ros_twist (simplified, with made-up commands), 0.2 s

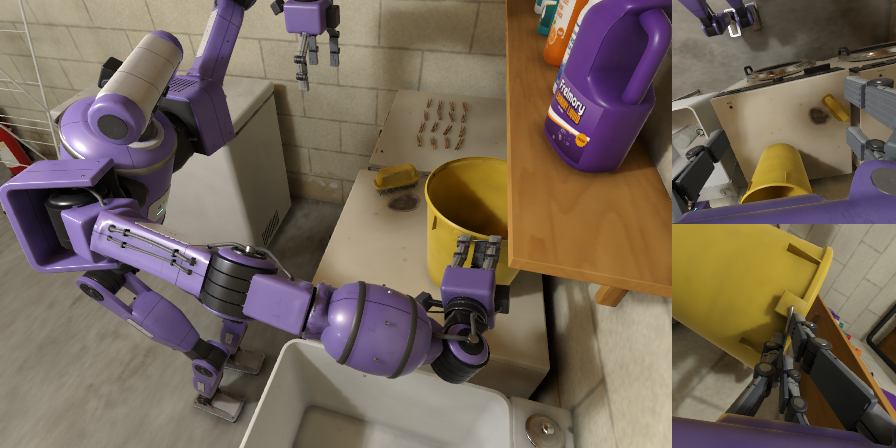R 819 1 1108, 10 99 -8, -26 10 96, 3. L 406 271 1285, 0 0 -100, 0 100 0, 128. Camera 725 -554 1668, -24 68 -70, 96 29 -4

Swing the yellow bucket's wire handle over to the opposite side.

right_twist: {linear: {x: 0.005, y: 0.000, z: -0.032}, angular: {x: 0.26, y: 0.64, z: -0.04}}
right_gripper: {position: 0.000}
left_twist: {linear: {x: 0.000, y: 0.000, z: 0.000}, angular: {x: 0.00, y: 0.00, z: 0.00}}
left_gripper: {position: 0.128}
